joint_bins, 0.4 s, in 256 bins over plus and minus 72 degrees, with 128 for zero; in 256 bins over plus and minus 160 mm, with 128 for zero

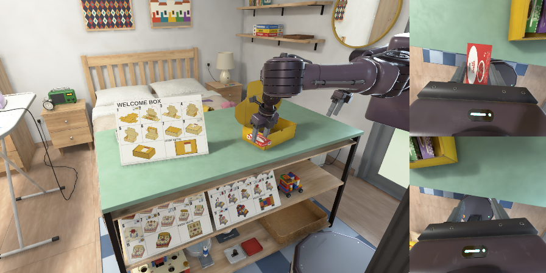R joints 106 69 -117 135 -65 -8 154, 343 -199 158, 18 17 -97, 0 -99 -17, 62. L joints 98 68 -109 120 -70 -11 132, 412 274 143, 20 -3 -98, -14 -99 0, 51. Torso joints 760. Base. Camera -179 993 613, 72 -52 -45, -59 -80 -2

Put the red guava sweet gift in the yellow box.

128 128 128 128 128 128 128 144 122 92 134 108 128 131 137 98 128 128 128 128
